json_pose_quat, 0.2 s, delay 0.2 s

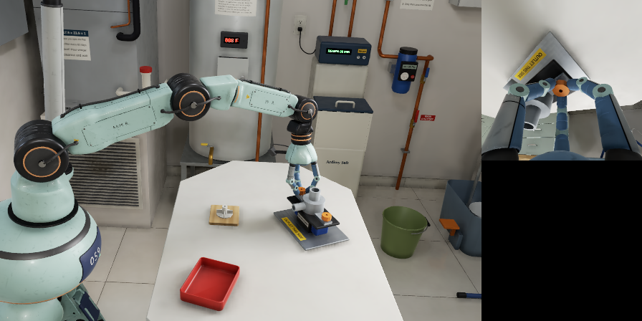R 651 254 95, 10 -13 -99, 73 69 -1, 21, tips 0 -19 147, 15 9 145, -16 10 146. Base. Camera 474 -980 807, -1 89 -45, 100 4 5
{"arm": {"position": [0.651, 0.254, 0.095], "rotation": [0.073, 0.394, 0.915, -0.039], "gripper": 0.021, "thumb": [0.000, -0.019, 0.147], "index": [0.015, 0.009, 0.145], "middle": [-0.016, 0.010, 0.146]}, "base": [0.000, 0.000, 0.000]}

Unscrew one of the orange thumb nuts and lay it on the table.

{"arm": {"position": [0.651, 0.253, 0.095], "rotation": [0.052, -0.024, 0.996, -0.068], "gripper": 0.007, "thumb": [0.000, -0.007, 0.142], "index": [0.006, 0.002, 0.141], "middle": [-0.003, 0.002, 0.139]}}
